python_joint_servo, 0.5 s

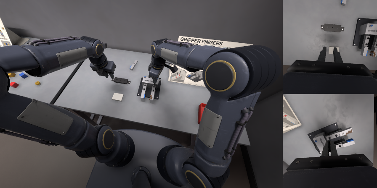R joints -44 43 -16 84 -6 65 139, 460 29 127, 0 1 -100, -97 26 0, 4. L joints 15 2 12 113 -24 54 8, 403 290 165, 21 0 -98, 1 -100 0, 23. Torso joints 525. Base. Head 13 58. Camera 39 17 644, 51 12 -85, 23 -97 0
right.servo_j([-0.773, 0.755, -0.283, 1.461, -0.110, 1.130, 2.432])
right.gripper.move(0.004)
left.servo_j([0.264, 0.037, 0.209, 1.968, -0.423, 0.939, 0.139])
left.gripper.move(0.023)
torso.move(0.525)
base.move(0.000, 0.000, 0.000)
head.move(0.229, 1.019)

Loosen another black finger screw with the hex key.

right.servo_j([-0.801, 0.781, -0.341, 1.473, -0.066, 1.095, 2.638])
right.gripper.move(0.000)
